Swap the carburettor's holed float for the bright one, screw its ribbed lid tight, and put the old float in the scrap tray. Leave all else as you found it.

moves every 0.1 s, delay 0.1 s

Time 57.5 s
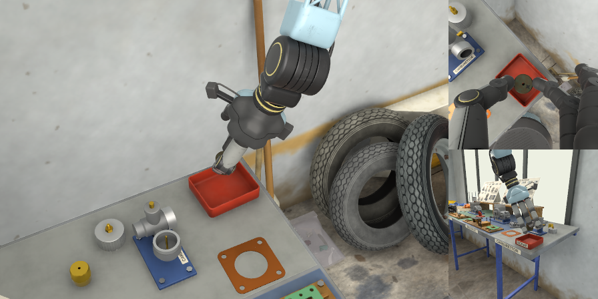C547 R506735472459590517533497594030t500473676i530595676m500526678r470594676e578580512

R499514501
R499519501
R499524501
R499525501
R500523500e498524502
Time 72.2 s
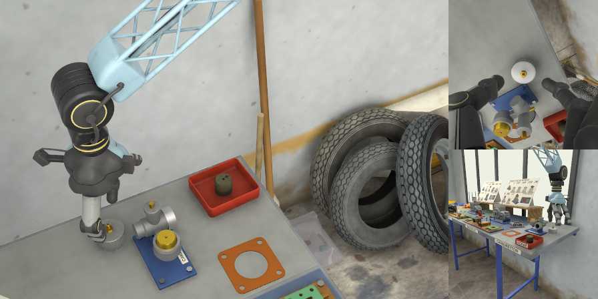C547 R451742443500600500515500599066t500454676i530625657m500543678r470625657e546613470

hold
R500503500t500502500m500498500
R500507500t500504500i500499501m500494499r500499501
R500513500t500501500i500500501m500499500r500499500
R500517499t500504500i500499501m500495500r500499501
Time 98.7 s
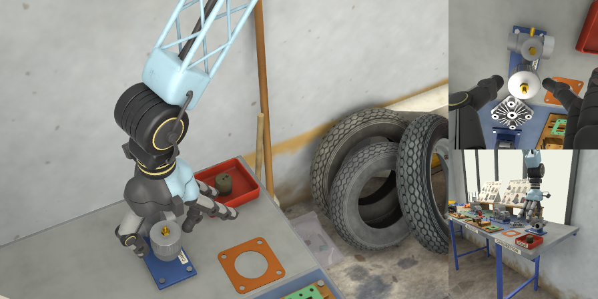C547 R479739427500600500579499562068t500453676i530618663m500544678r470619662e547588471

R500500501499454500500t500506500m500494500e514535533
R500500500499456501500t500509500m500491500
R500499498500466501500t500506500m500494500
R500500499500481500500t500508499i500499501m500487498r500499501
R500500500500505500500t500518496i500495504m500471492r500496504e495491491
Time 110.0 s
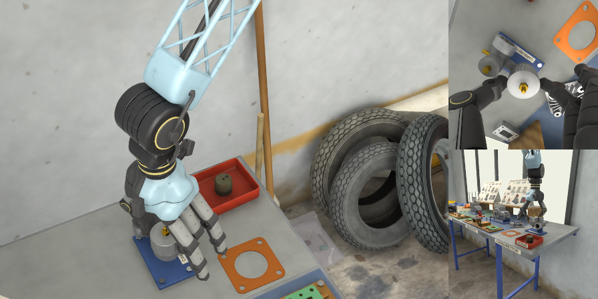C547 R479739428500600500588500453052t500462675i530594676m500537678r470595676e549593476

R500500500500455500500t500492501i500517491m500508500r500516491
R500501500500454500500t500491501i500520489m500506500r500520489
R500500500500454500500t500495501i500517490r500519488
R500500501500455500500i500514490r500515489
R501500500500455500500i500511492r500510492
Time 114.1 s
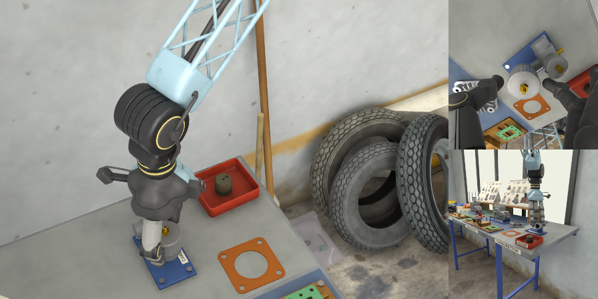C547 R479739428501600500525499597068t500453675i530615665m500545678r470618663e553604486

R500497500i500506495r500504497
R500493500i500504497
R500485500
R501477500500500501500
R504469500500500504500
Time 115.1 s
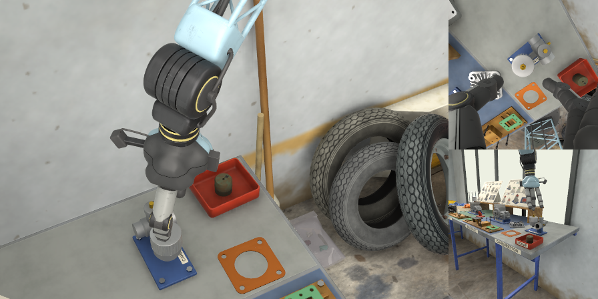C547 R484719428485599501525503597069t500453676i530625657m500545678r470624657e561583493

R518475499500500512500
R512483499500500508500
R507491500500500505500
hold
R500499500
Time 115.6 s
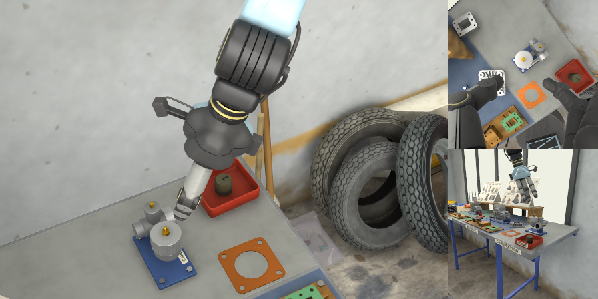C547 R492707428466594501524507597069t500453676i530625657m500545678r470624657e569570498

hold
hold
hold
hold
hold
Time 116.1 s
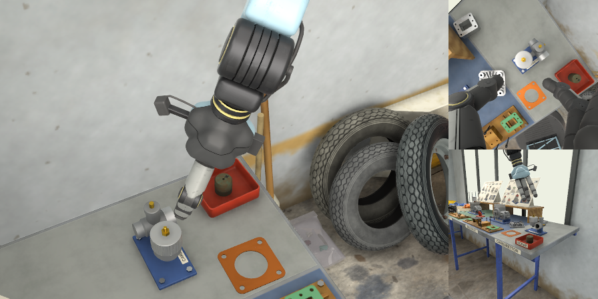C547 R492707428466594501524507597069t500453676i530625657m500545678r470624657e569570499

hold
hold
hold
hold
hold
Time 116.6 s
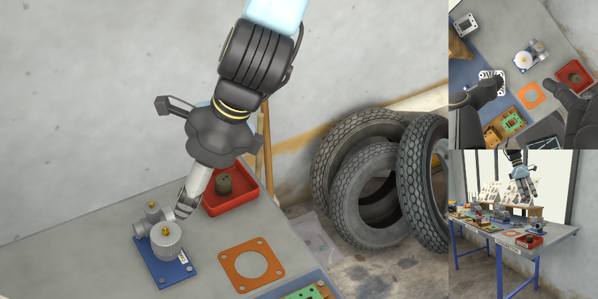C547 R492707428466594501524507597069t500453676i530625657m500545678r470624657e569570499

done
